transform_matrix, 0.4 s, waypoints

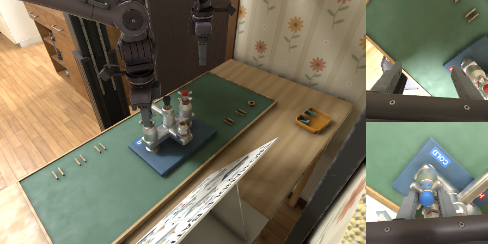R 465 -72 149, 0 0 -100, -79 61 0, 30. L 372 216 213, 0 0 -100, 78 -63 0, 80. Base. Camera 934 -297 580, -60 45 -66, 62 78 -4
right matrix: -0.607 -0.794 0.000 0.465 -0.794 0.607 -0.004 -0.072 0.003 -0.002 -1.000 0.149; gripper: 0.030
left matrix: 0.626 0.780 0.003 0.372 0.780 -0.626 -0.001 0.216 0.001 0.003 -1.000 0.213; gripper: 0.080
base: 0.000 0.000 0.000

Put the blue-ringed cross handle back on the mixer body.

right matrix: -0.608 -0.794 -0.004 0.465 -0.794 0.608 -0.003 -0.072 0.004 0.001 -1.000 0.152; gripper: 0.000
left matrix: 0.626 0.780 0.003 0.372 0.780 -0.626 0.000 0.216 0.002 0.002 -1.000 0.214
